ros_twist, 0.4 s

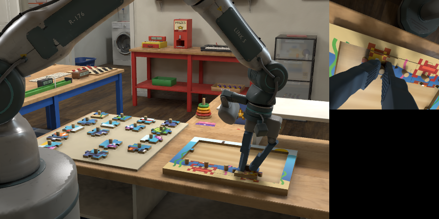R 486 -368 42, -3 15 -99, -16 98 16, 9. Base. Camera -434 -660 461, 83 49 -27, 50 -86 0

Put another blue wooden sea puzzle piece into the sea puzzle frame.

twist: {linear: {x: 0.001, y: 0.000, z: -0.009}, angular: {x: 0.00, y: 0.00, z: 0.00}}
gripper: {position: 0.000}
cmd_vel: {linear: {x: 0.000, y: 0.000}, angular: {z: 0.000}}
